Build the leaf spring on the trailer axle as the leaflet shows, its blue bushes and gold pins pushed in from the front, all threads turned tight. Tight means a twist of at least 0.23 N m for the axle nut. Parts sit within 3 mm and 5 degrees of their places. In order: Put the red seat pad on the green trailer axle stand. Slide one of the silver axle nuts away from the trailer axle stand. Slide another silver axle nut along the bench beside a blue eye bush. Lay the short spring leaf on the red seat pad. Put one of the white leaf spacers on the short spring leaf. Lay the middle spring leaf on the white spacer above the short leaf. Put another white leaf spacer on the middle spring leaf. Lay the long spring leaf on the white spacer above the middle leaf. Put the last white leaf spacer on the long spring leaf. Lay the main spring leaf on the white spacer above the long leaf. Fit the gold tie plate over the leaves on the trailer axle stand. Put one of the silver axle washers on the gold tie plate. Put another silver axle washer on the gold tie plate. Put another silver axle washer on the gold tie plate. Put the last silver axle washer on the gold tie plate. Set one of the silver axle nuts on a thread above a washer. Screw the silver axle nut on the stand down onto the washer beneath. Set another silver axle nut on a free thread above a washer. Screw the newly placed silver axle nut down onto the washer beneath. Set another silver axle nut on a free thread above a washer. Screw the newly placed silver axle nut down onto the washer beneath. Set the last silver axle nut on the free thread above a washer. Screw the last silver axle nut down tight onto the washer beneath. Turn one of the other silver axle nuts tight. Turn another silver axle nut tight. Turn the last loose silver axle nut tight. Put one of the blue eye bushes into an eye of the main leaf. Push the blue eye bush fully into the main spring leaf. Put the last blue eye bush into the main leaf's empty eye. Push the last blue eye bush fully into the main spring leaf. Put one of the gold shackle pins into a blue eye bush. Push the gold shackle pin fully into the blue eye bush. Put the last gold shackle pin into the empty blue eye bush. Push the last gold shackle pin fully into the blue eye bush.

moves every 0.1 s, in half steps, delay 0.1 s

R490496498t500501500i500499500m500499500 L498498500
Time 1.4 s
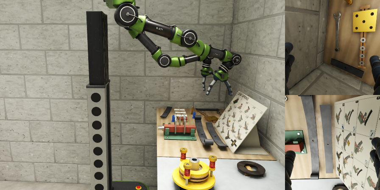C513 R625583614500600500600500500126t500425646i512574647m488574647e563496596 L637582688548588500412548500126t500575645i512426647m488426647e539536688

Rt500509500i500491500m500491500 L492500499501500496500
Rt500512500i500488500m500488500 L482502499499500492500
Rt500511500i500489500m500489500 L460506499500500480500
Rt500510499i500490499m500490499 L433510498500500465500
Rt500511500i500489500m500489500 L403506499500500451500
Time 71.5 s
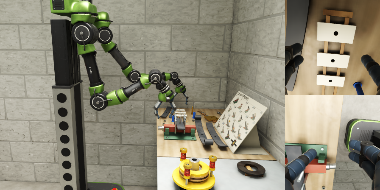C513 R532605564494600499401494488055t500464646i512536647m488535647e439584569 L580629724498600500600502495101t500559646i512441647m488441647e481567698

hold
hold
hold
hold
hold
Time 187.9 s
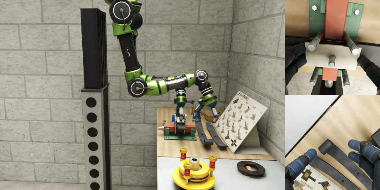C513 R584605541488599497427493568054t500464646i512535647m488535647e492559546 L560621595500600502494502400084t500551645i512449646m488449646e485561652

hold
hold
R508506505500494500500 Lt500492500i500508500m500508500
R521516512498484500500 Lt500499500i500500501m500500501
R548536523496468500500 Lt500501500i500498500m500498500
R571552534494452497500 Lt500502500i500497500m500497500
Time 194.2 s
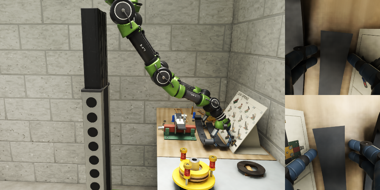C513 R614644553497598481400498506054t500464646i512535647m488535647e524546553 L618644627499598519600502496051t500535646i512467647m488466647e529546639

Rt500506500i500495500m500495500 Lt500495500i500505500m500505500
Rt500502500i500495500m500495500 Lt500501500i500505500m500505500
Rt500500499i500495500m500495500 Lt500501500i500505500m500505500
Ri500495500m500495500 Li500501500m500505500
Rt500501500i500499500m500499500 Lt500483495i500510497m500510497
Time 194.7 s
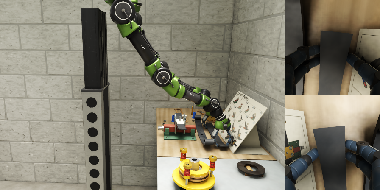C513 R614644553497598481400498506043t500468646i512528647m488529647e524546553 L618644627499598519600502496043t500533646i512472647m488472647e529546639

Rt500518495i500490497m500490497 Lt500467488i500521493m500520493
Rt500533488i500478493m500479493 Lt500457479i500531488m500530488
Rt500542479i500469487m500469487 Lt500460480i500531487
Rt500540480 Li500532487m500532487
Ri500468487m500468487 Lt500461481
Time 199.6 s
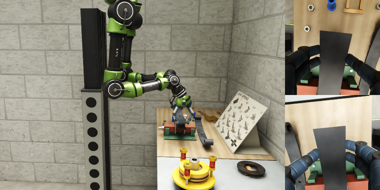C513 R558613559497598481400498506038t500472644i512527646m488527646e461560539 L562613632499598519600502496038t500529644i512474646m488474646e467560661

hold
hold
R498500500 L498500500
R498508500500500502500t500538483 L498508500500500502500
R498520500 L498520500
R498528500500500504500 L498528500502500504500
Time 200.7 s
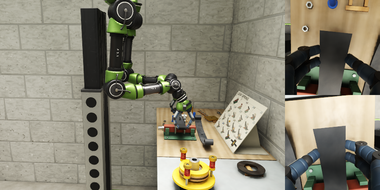C513 R558619559494598480400495506038t500472644i512527646m488527646e463560540 L562619632496598520600504496038t500529644i512474646m488474646e469560660

hold
R498500500t500529489i500474490m500474490 L496500500t500470489i500526491m500526491
Rt500510498i500491498m500491498 Lt500489498i500509498m500509498
Rt500499500i500501500m500501500 Lt500501500i500499500m500499500
Rt500498500i500502500m500502500 Lt500502500i500498500m500498500
Rt500497500i500503500m500503500 Lt500503500i500497500m500497500
Rt500497500i500504500m500504500 Lt500503500i500496500m500496500
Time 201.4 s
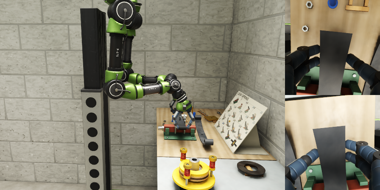C513 R558619559494598480400495506043t500469644i512529647m488529647e463560540 L562619632497598520600504496043t500531645i512472647m488472647e469560660

Rt500495501i500506500m500506500 Lt500505500i500494500m500494500
Rt500496501 Lt500504501
Rt500498501i500503500m500503500 Lt500502501
hold
L498496502
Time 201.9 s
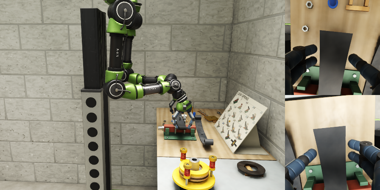C513 R558620559494598480400495506054t500464645i512535647m488535647e463560540 L562620632496598520600504496054t500537645i512466647m488466647e469560660

R498490500 L498488500
R498478500 L498476500
R498450500 L498452500
R496430500 L498430500
R498426500 L498428500
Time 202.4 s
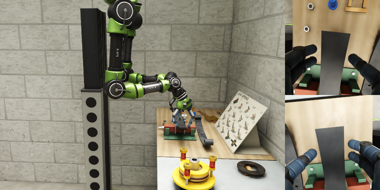C513 R558615559494598481400495506054t500464646i512535647m488535647e463560540 L562615632497598520600504496054t500536645i512465647m488465647e469560660

R496440500t500496500i500504500m500504500 L498440500
R498464500t500488500i500513500m500513500 L498464500
Rt500480500i500521500m500521500
Rt500480500i500520500m500520500
hold
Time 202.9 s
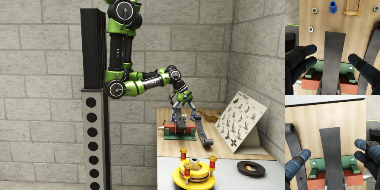C513 R558605559494598481400495506083t500450646i512549647m488549647e463560540 L562605632497598520600504496054t500536645i512465647m488465647e469560660

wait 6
R498500500 L498500500
hold
hold
R498500502 B500503503
B499512511
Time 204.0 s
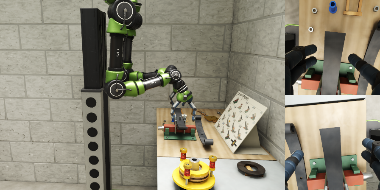C513 R558606559494598480400495506101t500440646i512558647m488558647e464560541 L562606632496598520600504496054t500536645i512465647m488465647e469560660

L498500502 B497525522
B494538534
B492548544
B491556551
B491560555
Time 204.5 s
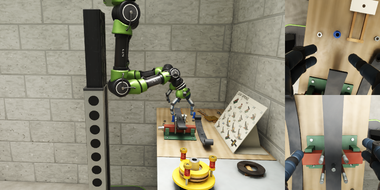C513 R560606586496598480400495495101t500440646i512558647m488558647e468560555 L556606660494598520600505507054t500536645i512465647m488465647e462560675

B490562556
L499498496500500500500 B490559555
B491554550
B493545543
B495535533
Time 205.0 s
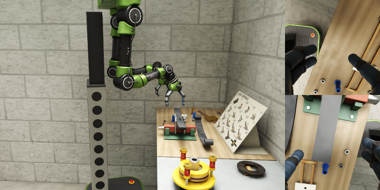C513 R556606637500598479403495476101t500440646i512558647m488558647e471560588 L538606709491598517597505526054t500536646i512465647m488465647e444560705

B497523521
B499510509
hold
hold
hold
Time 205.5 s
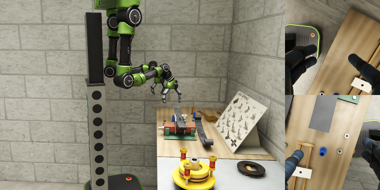C513 R554606650501598479404495471101t500440646i512558647m488558647e471560600 L532606720490598517595505531054t500536645i512465647m488465647e436560714

hold
hold
hold
R497498501
hold
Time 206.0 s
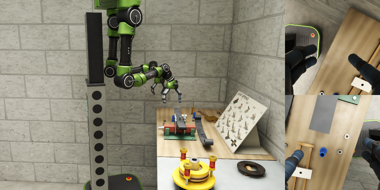C513 R554606650501598480404495471101t500440646i512558647m488558647e472560600 L532606720490598517595505531054t500536645i512465647m488465647e436560714

hold
R507508513503504499500
R519518534504508500500
R540536571509516500500
R559552601513522500500
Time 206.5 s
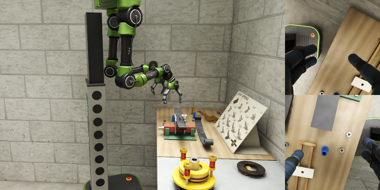C513 R556608653501598481404496474101t500440646i512558647m488558647e473561601 L532606720490598517595505531054t500536645i512465647m488465647e436560714

R572564625518528500500
R579570633521530499500
R579570633521530499500
R575566627519528498500
R559552601517524497500
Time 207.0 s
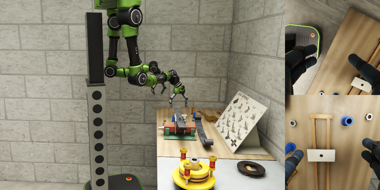C513 R571622679498600493400497493101t500440646i512558647m488558647e492559619 L533606720490598517595505531054t500536645i512465647m488465647e436560714

R542538572513516497500
R521520539508510497500
hold
hold
hold
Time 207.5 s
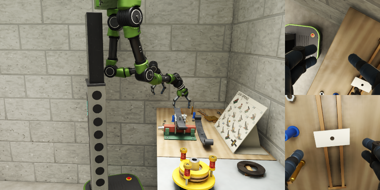C513 R579628691498600500400498503101t500440646i512558647m488558647e503555631 L532606720490598517595505531054t500536646i512465647m488465647e436560714

hold
hold
R498514499
R498530499
R499554497
R499568497
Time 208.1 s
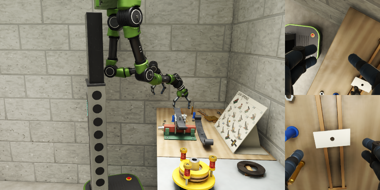C513 R579630691498600500400498503101t500440646i512558647m488558647e503555631 L532606720490598517595505531054t500536646i512465647m488465647e436560714

R499570497
R496560498
R498542499
R498528499
R498516499
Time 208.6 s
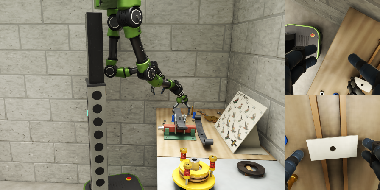C513 R579643691498600500400498503101t500440646i512558647m488558647e506553635 L532606720490598517595505531054t500536646i512465647m488465647e436560714

hold
hold
Rt500503500i500496500m500496500
Rt500504500m500495500
Rt500504500i500496500
Rt500504500i500496500m500495500
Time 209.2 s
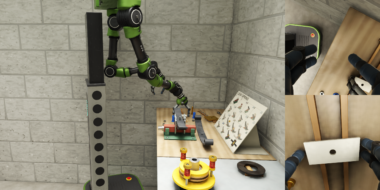C513 R579645691499600500400499503096t500442646i512556647m488556647e507552636 L532606720490598517595505531054t500536646i512465647m488465647e436560714

Rt500504500i500495500m500495500
Rt500504500m500495500
Rt500504500i500495500m500495500
Rt500501500i500499500m500499500
Rt500506500i500495500m500495500
Rt500513500i500491500m500490500
Rt500518500i500487500m500487500
hold
Rt500518500i500485500m500485500
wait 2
R499486497
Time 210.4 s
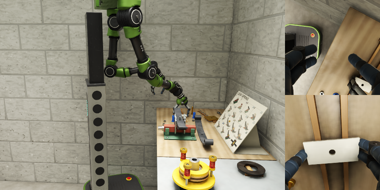C513 R579645691499600500400499503085t500448645i512550647m488550646e507552636 L532606720490598517595505531054t500536645i512465647m488465647e436560714

R497468496
R495440487499506502500
R493416470499514502500
R488400438500528500500
R481396408500542500500
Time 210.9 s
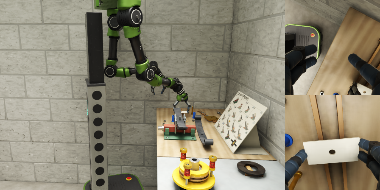C513 R578635689498600500400498508085t500448645i512550647m488550646e504554632 L532606720490598517595505531054t500536645i512465647m488465647e436560714

R474398382500554500500
R473402366499562502500
R470408358499568502500
R471416352499570502500
R468426348500574500500
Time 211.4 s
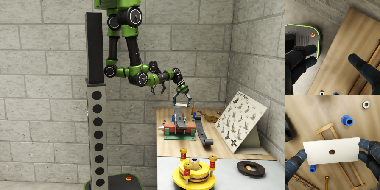C513 R573615664498600502411498546085t500448645i512550647m488550646e493559618 L532606720490598517595505531054t500536646i512465647m488465647e436560714

R468436344497576501500
R468450339497578501500
R468462335497578501500
R467478332497580501500
R466490331497580501500
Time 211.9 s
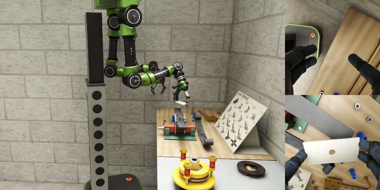C513 R567603631499600503448497586085t500448645i512550647m488550646e483561609 L532606720490598517595505531054t500536646i512465647m488465647e436560714

R466504336497578501500
R467512345497574501500
R475514376497560501500
R482510411497544501500
R489506450498524499500
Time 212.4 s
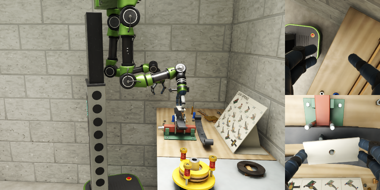C513 R561604600500600503497497600085t500448645i512550647m488550646e476561607 L532606720490598517595505531054t500536645i512465647m488465647e436560714

hold
hold
hold
hold
R497516501
R496532500
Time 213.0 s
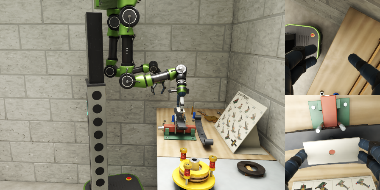C513 R561604596500600502504498600085t500448645i512550647m488550646e476561607 L532606720490598517595505531054t500536646i512465647m488465647e436560714

R496552500
R496558500
R497550501
R497534501
hold
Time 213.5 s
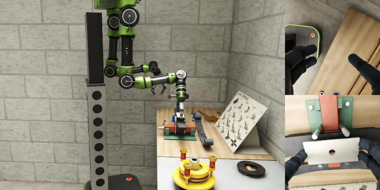C513 R560614596500600502504498600085t500448645i512550647m488550646e475561607 L532606720490598517595505531054t500536645i512465647m488465647e436560714

hold
hold
hold
R498504499
R498510499
R498516499
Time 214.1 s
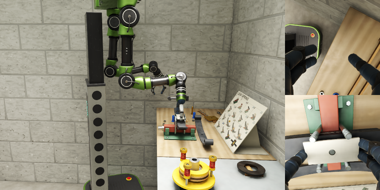C513 R560616596500600502504498600085t500448645i512550647m488550646e475561607 L532606720490598517595505531054t500536646i512465647m488465647e436560714

R498514499
R498510499
hold
hold
hold
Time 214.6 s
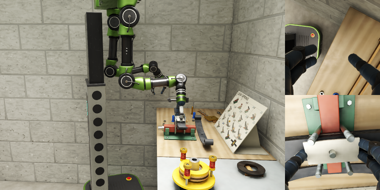C513 R560619596500600502504498600086t500448645i512551646m488551646e475561607 L532606720490598517595505531054t500536645i512465647m488465647e436560714

Rt500513500i500489500m500489500
Rt500504500i500496500m500496500
Rt500499500i500501500m500501500
Rt500498500i500502500m500502500
Rt500497500i500503500m500503500
Rt500496500i500504500m500504500
Rt500493500i500507500m500507500
hold
Rt500497500
hold
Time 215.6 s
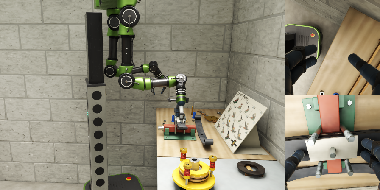C513 R560619596500600502504498600101t500440645i512558647m488558647e475561607 L532606720490598517595505531054t500536646i512465647m488465647e436560714

R497498501
R497492501
R497480501
R500456504500498500500
R505432512499492502500
R520426537496472503500
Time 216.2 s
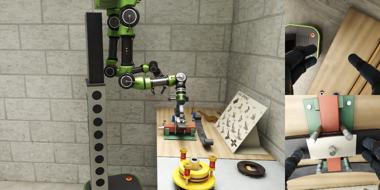C513 R560616596500600502504498600102t500440645i512559647m488559646e475561607 L532606720490598517595505531054t500536645i512465647m488465647e436560714

R538432563496450503500t500504500i500496500m500495500
R558454598496424504500t500512500i500488500m500488500
R574472621493406505500t500512500i500488500m500487500
R582490637493394505500t500512500i500488500m500488500
R584500640493390505500t500512500i500488500m500488500
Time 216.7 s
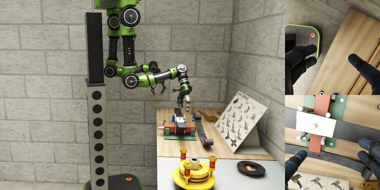C513 R569604610497600499467501594084t500449645i512550647m488550646e482561608 L532606720490598517595505531054t500536645i512465647m488465647e436560714

R583510639493390505500t500512500i500488500m500489500
R583520639493392505500t500504500i500497500m500497500
R581530638493392505500t500502500i500498500m500498500
R579538638496394504500t500503500i500498500m500498500
R577544632496398504500t500510498i500492499m500493499
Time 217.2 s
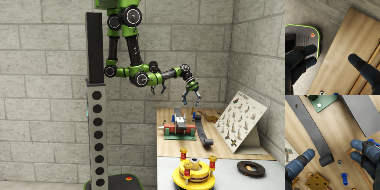C513 R587607639497599489410502543061t500461645i512539647m488538646e495559615 L532606720490598517595505531054t500536645i512465647m488465647e436560714

R572544621496406504500t500502500i500499500m500499500
R557538596496424503500t500507499i500494499m500494499
R539528566499446502500t500497501i500501501m500501501
R521516535502470501500
hold
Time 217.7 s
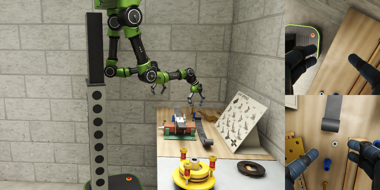C513 R601615662501599484402498481048t500468645i512533646m488533646e508555624 L533606720490598517595505531054t500536645i512465647m488465647e436560714

hold
hold
hold
hold
B499497496
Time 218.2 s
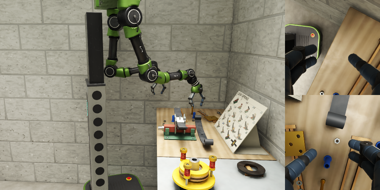C513 R602616664502599485403498475054t500464646i512535647m488535647e509554625 L532606720490598517595505531054t500536645i512465647m488465647e436560714

B498487485
B495473470
B491458454
B488448443
B487442435
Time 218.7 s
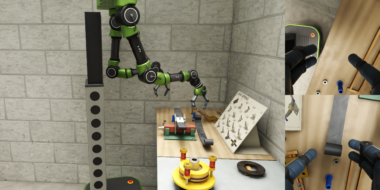C513 R603616638500599484401498485054t500464646i512535647m488535647e508555610 L539606700492598517598505521054t500536646i512465647m488465647e441560705

B487441434
B487444437
B489452445
B492463457
B495476472
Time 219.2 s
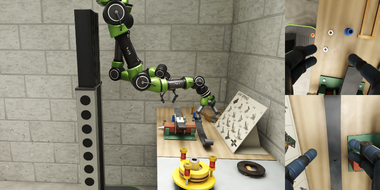C513 R596616573497599486400498507054t500464646i512535647m488535647e497555568 L547606647496598520600505500054t500536645i512465647m488465647e453560675

hold
hold
hold
hold
hold
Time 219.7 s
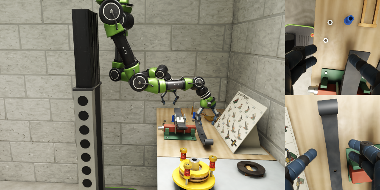C513 R594616566497599485401498510054t500464646i512535647m488535647e493554560 L548606642496598519600505497054t500536645i512465647m488465647e454560669

hold
hold
hold
hold
hold
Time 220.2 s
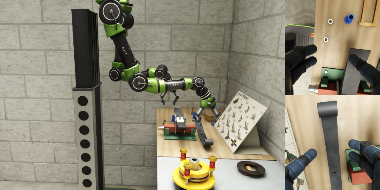C513 R594616564497599486401498510054t500464646i512535647m488535647e493554559 L547606641496598520600505497054t500536645i512465647m488465647e455560669

R500522502 L516492498
R500546500 L537484490
R500568500 L579476479498502498500
R502568498 L614476471496504498500
R500550500 L643496464496504498500
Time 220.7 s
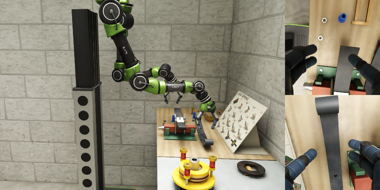C513 R594623565496599485401498510054t500464646i512535647m488535647e494554560 L555603639497598519600504496054t500536646i512465647m488465647e460561666

R500526500 L653522463496506498500
L647558465496504498500
L635584467496504498500
L620604469496504498500
L606608474496504498500
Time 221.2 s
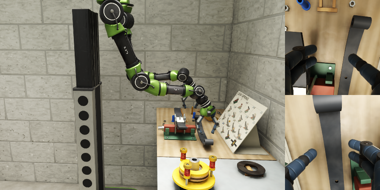C513 R595629565497599485401498510054t500464646i512535647m488535647e496553560 L586612632497599517600504493054t500536646i512465647m488465647e486558655

L579592479496504496500
L554566486
L525538493
L508516497498500498500
hold
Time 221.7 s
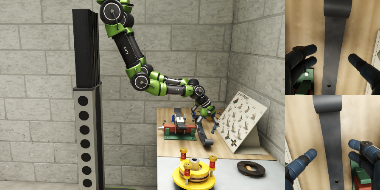C513 R595629565497599485401498510054t500464646i512535647m488535647e495554560 L600628628499599515600502491054t500536646i512465647m488465647e503552650

hold
hold
L498500502
hold
R498500500 L498502502
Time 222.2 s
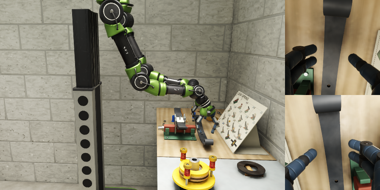C513 R594628565497599485401498510054t500464646i512535647m488535647e495554560 L600628628499599515600502491054t500536646i512465647m488465647e504552650

R498512500 L498512500
R498528500 L498528500
R500552500 L498552500
R500568500500498500500 L498570502
R498570500 L498570502
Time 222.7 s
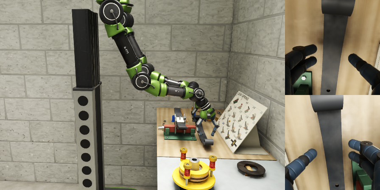C513 R595634565497599485401498510054t500464646i512535647m488535647e497553560 L600634628499599515600502491054t500536646i512465647m488465647e505551649

R498560500 L498560500
R498544500 L498542500
R498528500 L496528500
hold
hold
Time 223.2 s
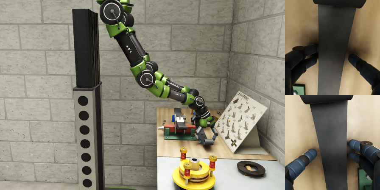C513 R595645565496599485400498509054t500464646i512535647m488535647e503550561 L601645628499599515600502491054t500536646i512465647m488465647e511547647

L496500502
Rt500504500i500495500m500495500 Lt500496500i500504500m500504500
Rt500505500 Lt500495500i500505500m500505500
Rt500505500i500494500m500495500 Lt500495500
Rt500505500i500494500m500494500 Lt500495500i500505500m500505500
